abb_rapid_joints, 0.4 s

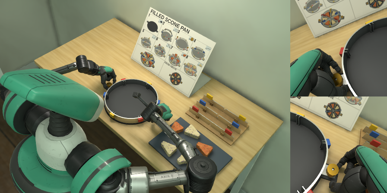R joints 94 42 -96 119 45 -68 95, 494 -25 888, 1 24 -97, 100 -5 0, 20, tips 15 23 125, 15 72 125, 6 43 74, -9 40 65, -21 39 59. L joints 10 63 -3 126 50 -69 49, 480 281 889, 3 -24 -97, -99 -16 1, 20, tips 15 -22 124, 15 -71 125, 6 -44 74, -9 -40 66, -21 -39 59. Torso joints 220. Base. Camera -170 -585 2002, 48 46 -75, 70 -71 1
T_ROB_R: MoveAbsJ [94.1,41.7,-96.1,119.0,45.4,-68.3,94.9], vmax, fine, tool0;
T_ROB_R: g_MoveTo 19.6;
T_ROB_R: Set_thumb [15.4,22.8,124.6];
T_ROB_R: Set_index [15.2,71.6,125.3];
T_ROB_R: Set_middle [5.8,43.3,73.9];
T_ROB_R: Set_ring [-9.5,39.9,65.2];
T_ROB_R: Set_little [-21.2,38.6,58.6];
T_ROB_L: MoveAbsJ [10.0,63.1,-2.5,125.8,50.5,-69.1,48.8], vmax, fine, tool0;
T_ROB_L: g_MoveTo 20.4;
T_ROB_L: Set_thumb [15.1,-22.1,124.4];
T_ROB_L: Set_index [15.0,-71.4,125.3];
T_ROB_L: Set_middle [6.3,-43.6,74.2];
T_ROB_L: Set_ring [-9.5,-40.1,65.9];
T_ROB_L: Set_little [-21.4,-39.1,59.1];
Set_torso [220.4];
Set_base [0.0,0.0,0.0];

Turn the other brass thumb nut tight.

T_ROB_R: MoveAbsJ [94.1,41.5,-96.1,118.7,45.5,-68.3,94.8], vmax, fine, tool0;
T_ROB_R: g_MoveTo 19.7;
T_ROB_R: Set_thumb [15.6,22.9,124.6];
T_ROB_R: Set_index [15.0,71.1,125.2];
T_ROB_R: Set_middle [5.7,43.3,73.8];
T_ROB_R: Set_ring [-9.5,39.6,65.2];
T_ROB_R: Set_little [-21.0,39.1,58.9];
T_ROB_L: MoveAbsJ [10.3,63.0,-2.8,125.5,50.6,-69.1,48.7], vmax, fine, tool0;
T_ROB_L: g_MoveTo 95.2;
T_ROB_L: Set_thumb [14.8,11.5,123.0];
T_ROB_L: Set_index [21.6,-104.9,124.2];
T_ROB_L: Set_middle [6.5,-97.6,125.5];
T_ROB_L: Set_ring [-9.5,-40.2,65.2];
T_ROB_L: Set_little [-21.2,-39.1,58.9];
Set_base [0.0,0.1,0.0];
